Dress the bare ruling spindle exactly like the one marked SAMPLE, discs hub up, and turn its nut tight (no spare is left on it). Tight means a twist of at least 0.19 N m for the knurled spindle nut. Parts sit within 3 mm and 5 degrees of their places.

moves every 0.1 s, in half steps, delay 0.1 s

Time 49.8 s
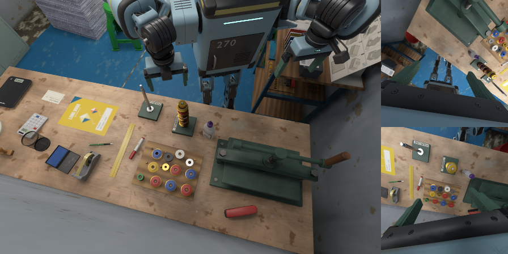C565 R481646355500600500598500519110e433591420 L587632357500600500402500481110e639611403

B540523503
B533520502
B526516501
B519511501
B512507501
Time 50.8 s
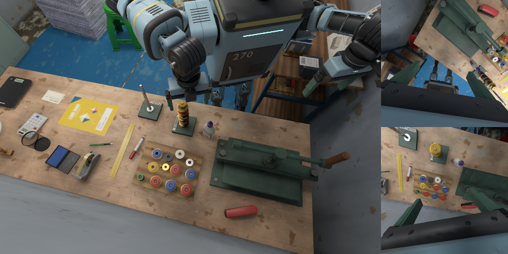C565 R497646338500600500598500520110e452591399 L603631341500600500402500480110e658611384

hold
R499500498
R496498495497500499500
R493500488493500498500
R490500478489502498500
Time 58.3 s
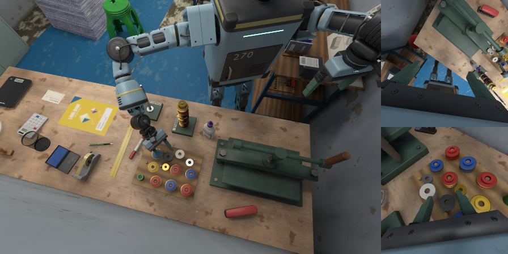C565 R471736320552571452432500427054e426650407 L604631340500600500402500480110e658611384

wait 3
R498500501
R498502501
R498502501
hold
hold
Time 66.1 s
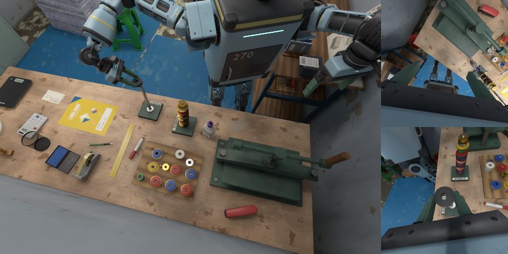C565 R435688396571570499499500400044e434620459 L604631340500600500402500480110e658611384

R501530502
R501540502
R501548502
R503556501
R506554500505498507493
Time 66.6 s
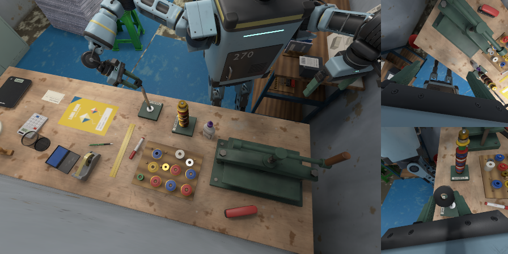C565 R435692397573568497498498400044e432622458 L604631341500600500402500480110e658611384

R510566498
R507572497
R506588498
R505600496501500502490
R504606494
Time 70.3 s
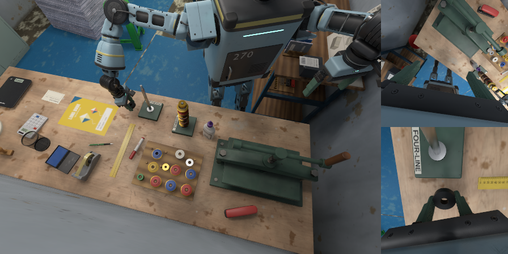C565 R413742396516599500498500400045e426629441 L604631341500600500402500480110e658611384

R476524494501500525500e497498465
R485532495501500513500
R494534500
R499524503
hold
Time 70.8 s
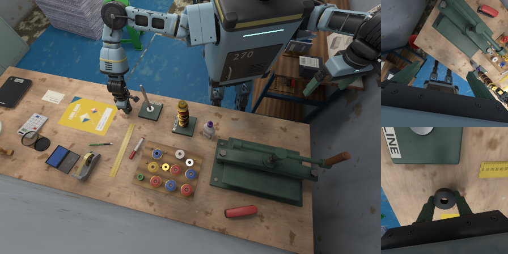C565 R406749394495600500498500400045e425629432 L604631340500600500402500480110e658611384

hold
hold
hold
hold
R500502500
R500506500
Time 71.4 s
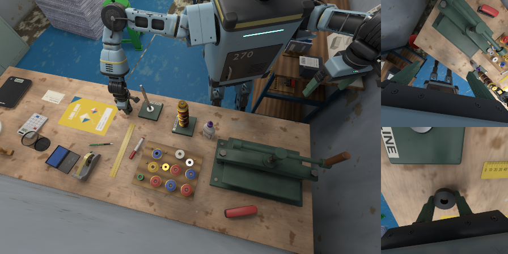C565 R406750394495600500498500400045e425629432 L604631340500600500402500480110e658611384

R500510500
R500512500
R500512500
R500512500
R500500500
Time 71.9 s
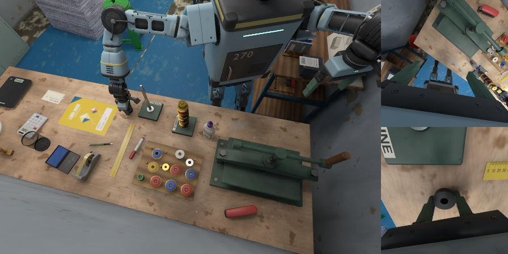C565 R406753394495600501498500400045e425631431 L604631340500600500402500480110e658611384

R500498500
hold
hold
hold
hold
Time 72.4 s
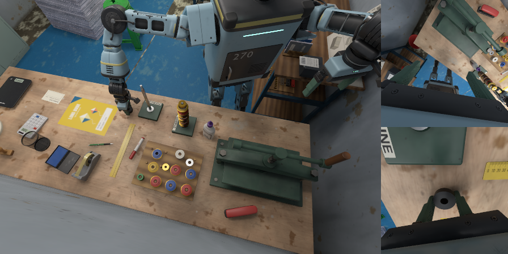C565 R406752394495600500498500400045e425630431 L604631340500600500402500480110e658611384

R497500499498500501515
R497496499498500501512
R498478501499500498500
R499462503501500491500
R501466504500500477500
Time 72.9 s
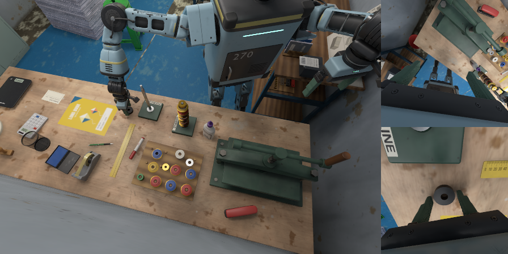C565 R406749394496600500498499400057e425629432 L604631340500600500402500480110e658611384

R505482502500500461500
R506490500498500451500
R508488499498500443500
R509484501499500441500
R509482501498498439500
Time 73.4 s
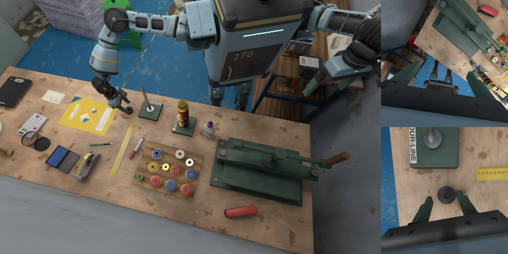C565 R407744395536593499498500400057e424636437 L603631340500600500402500480110e658611384

R506484500497498443500
R504484499497500454500
R500486496499500468500
R499490496
hold
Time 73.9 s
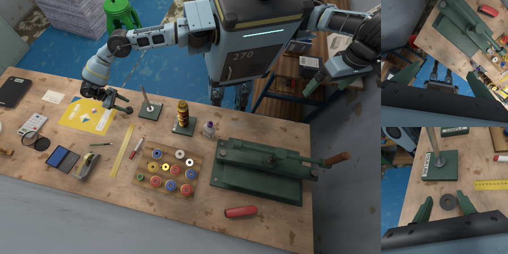C565 R408740394570571498498499400057e424651420 L603631340500600500402500480110e658611384

R500500504500500500500
hold
hold
R500514496
R502530495
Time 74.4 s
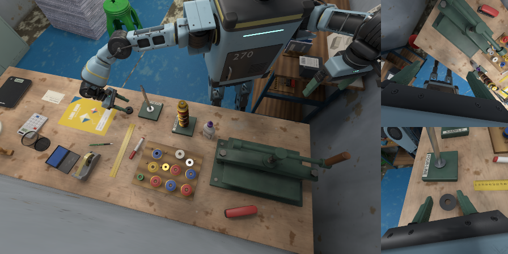C565 R408740395571571498498499400057e424651419 L604631340500600500402500480110e658611384

R502540495
R501542497
R502534499
R500518500501500502500
hold
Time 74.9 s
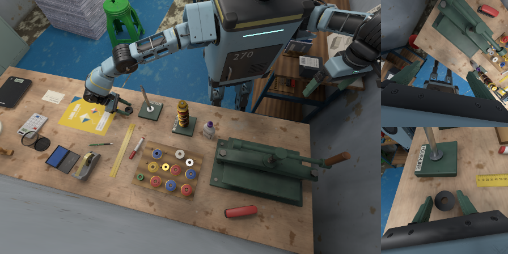C565 R409749394571570498498500400057e428660407 L603631340500600500402500480110e658611384

hold
R500500500500500500479
hold
hold
hold
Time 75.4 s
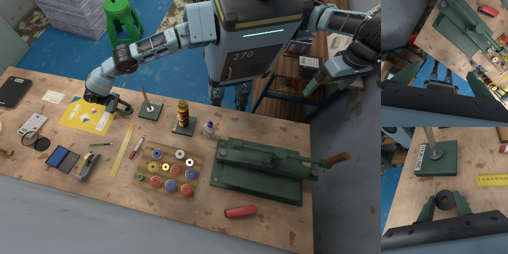C565 R408749394571571499498500400043e428661406 L604631340500600500402500480110e658611384

hold
R500500500500500500492
R498488501
R499464503
R501436504
R506418504499500498500e480428589
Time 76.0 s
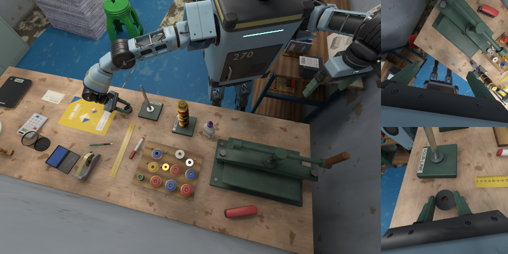C565 R408744394570571499498500400043e426656410 L604631340500600500402500480110e658611384

R510406503e489430583
R520398501
R529396497
R532398499
R532400499
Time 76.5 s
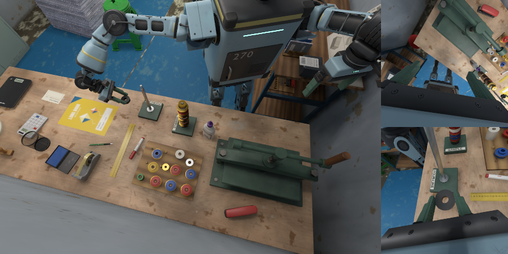C565 R413718394570571499499500400043e424636433 L604631340500600500402500480110e658611384

R532400499
R536400499
R540404499
R553414499
R574438497
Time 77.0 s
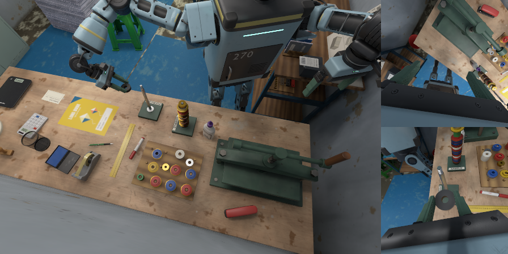C565 R423692394570571499498500400043e429620446 L604631340500600500402500480110e658611384

R582464496
R574486497
R551498498
R525502497
hold
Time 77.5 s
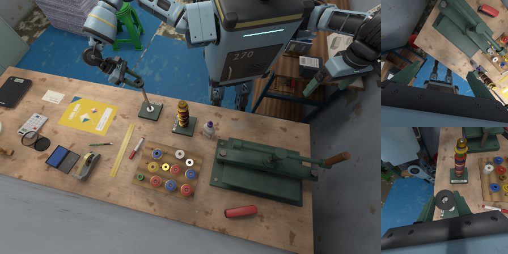C565 R440685394570571499499500400043e435612455 L604631340500600500402500480110e658611384

hold
hold
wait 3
R501502497
hold
R500500500
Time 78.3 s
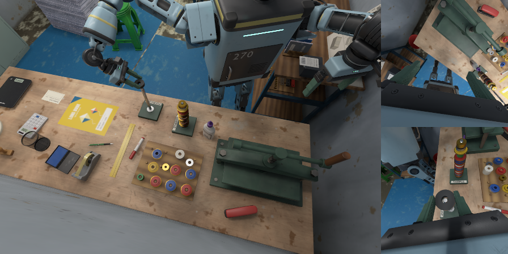C565 R440686393571571499498500400043e435612455 L604631340500600500402500480110e658611384

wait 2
R500510500
R500522500
R500530500
R501532502
R503532501
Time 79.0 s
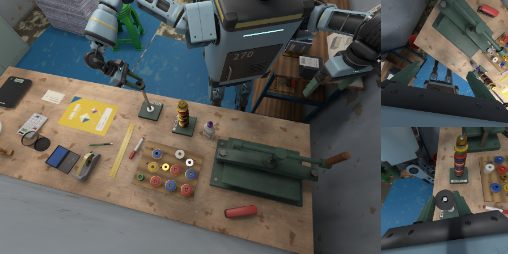C565 R440690393571571499498500400043e434613454 L604631340500600500402500480110e658611384

R503532501
R500538500
R497550499
R497572499
R497594499
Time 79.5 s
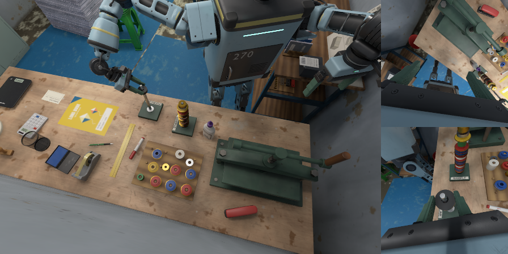C565 R441700394571570499499500400043e432618451 L604631340500600500402500480110e658611384

R497608499
R497610499
R497608497
R497606497
R497592497
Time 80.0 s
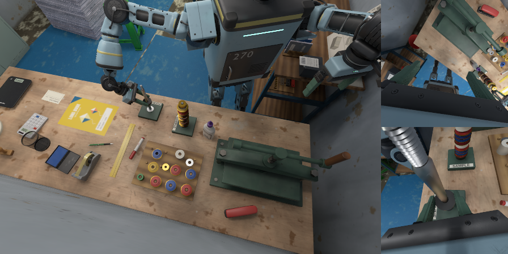C565 R441727394571570499499500400043e425631440 L604631340500600500402500480110e658611384

R497570497501500502515
R497540497
R497514497
hold
hold
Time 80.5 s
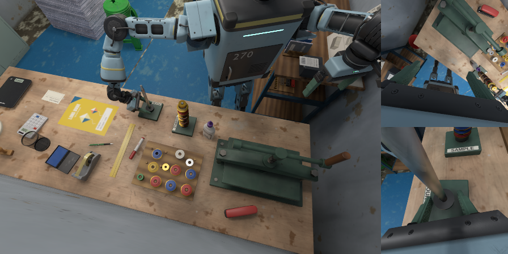C565 R441743393571570499499500400058e424640431 L603631340500600500402500480110e658611384

hold
R500500500
hold
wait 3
R501500502
hold
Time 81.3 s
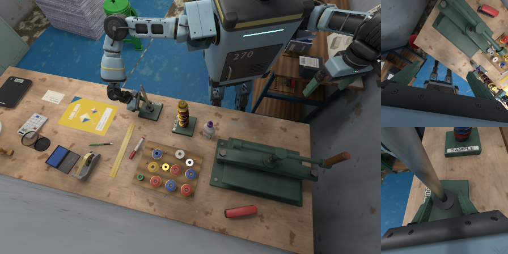C565 R441743393571571499499500400058e424640431 L604631340500600500402500480110e658611384

R499500503
hold
hold
hold
R489482500
R476468499500500500483
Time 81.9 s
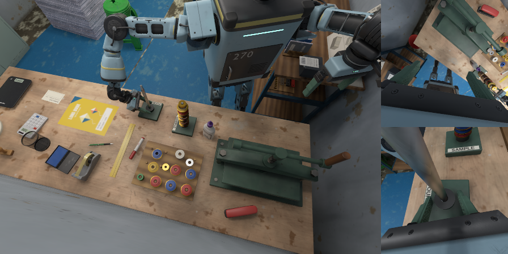C565 R441743394571571499499500400058e424640432 L604631340500600500402500480110e658611384

R459468492
R455478477
R481488445
R515496415
R537498400
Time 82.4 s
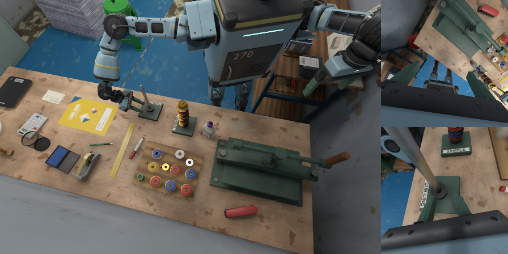C565 R433736388571571499499500400041e424639430 L603631341500600500402500480110e658611384

R542498398
R542498398
R542498398500498500500
R544498397
R548498400
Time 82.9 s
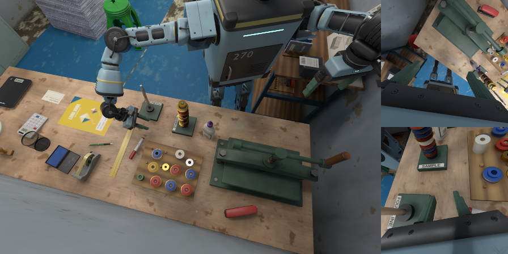C565 R443736361571571500500500400041e424646416 L604631341500600500402500480110e658611384

R555498402
R560498404498500501500
R562498410
R565498413e527522432
R569498412500498500500
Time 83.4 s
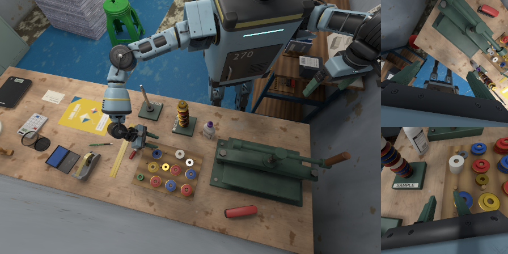C565 R458736335571571500500500400041e429655399 L604631340500600500402500480110e658611384

R569496412
R570500415
R567500417
R555500430
R540498448
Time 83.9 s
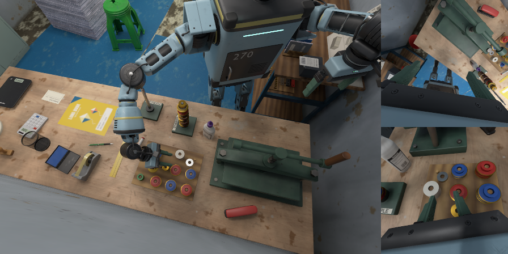C565 R477735311571571501502500400041e441661380 L604631340500600500402500480110e658611384

R522498472
hold
R500500500
hold
hold
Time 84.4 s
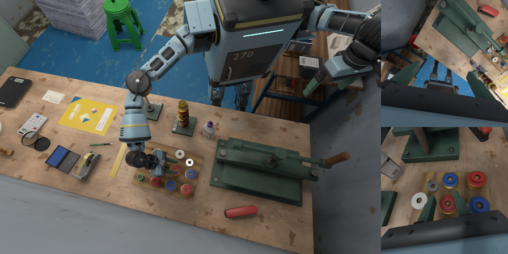C565 R483735304570571501501500400041e446663374 L604631340500600500402500480110e658611384

hold
R498502501
R498504501
R500504500
hold
hold
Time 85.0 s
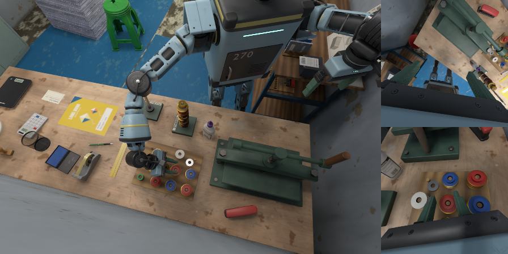C565 R482736304570571501501500400041e446663374 L604631340500600500402500480110e658611384

R499518498500498500500
R499536498
R501544497
R501538497
R500522500
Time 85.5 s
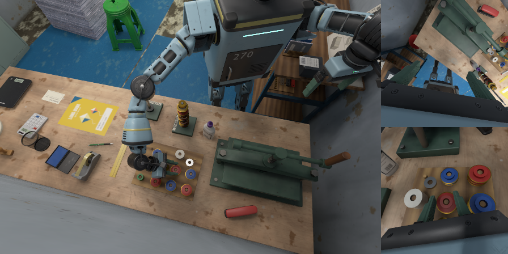C565 R483743304571571502502500400041e450667372 L604631340500600500402500480110e658611384

R498508501
hold
R502500499500500500480
hold
hold
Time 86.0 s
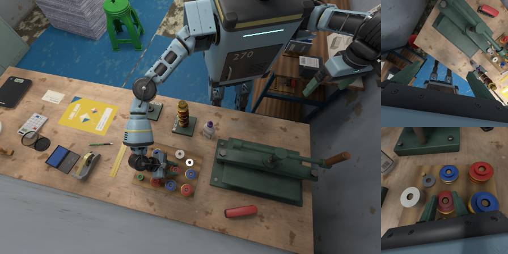C565 R483745304571571502502500400030e451669371 L604631340500600500402500480110e658611384

hold
R500496500
R500474500500500500491
R499448503
R495424508e462450523
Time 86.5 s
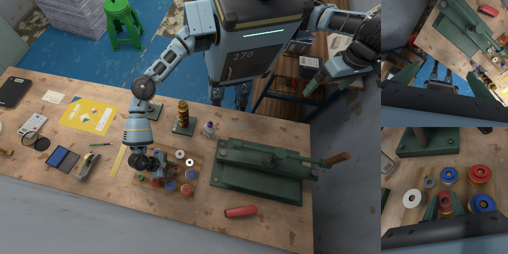C565 R483741304571571501502500400029e450668372 L604631340500600500402500480110e658611384

R491410521e455444534
R480418544501500497500
R470434567
R465448582
R463446583500502500500
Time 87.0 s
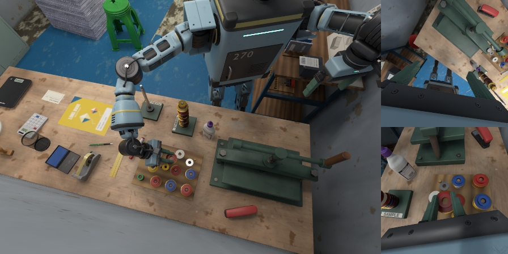C565 R477721315571571501502500400029e437655385 L604631340500600500402500480110e658611384

R461446583
R463448583
R463448583501500497500
R463448583
R461448583e484488594
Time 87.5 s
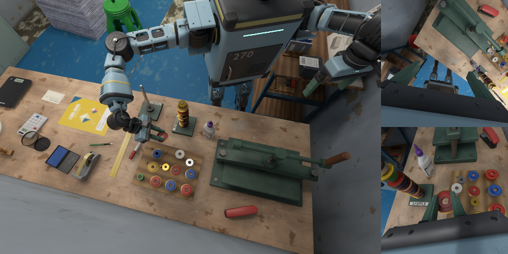C565 R467707337571571500500500400029e426648410 L604631340500600500402500480110e658611384

R461448583500500500500
R464448585
R464450585502500499500
R462452585
R460456586
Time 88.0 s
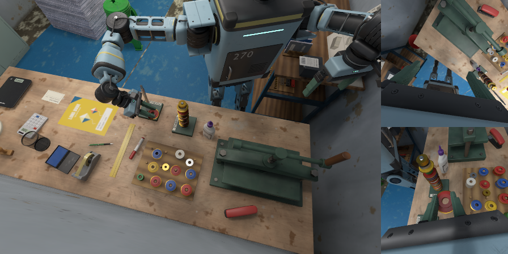C565 R457693360571571499499500400029e423644435 L604631340500600500402500480110e658611384

R459466589500502500500e517496583
R458476591
R457486594
R458494591
R467502575
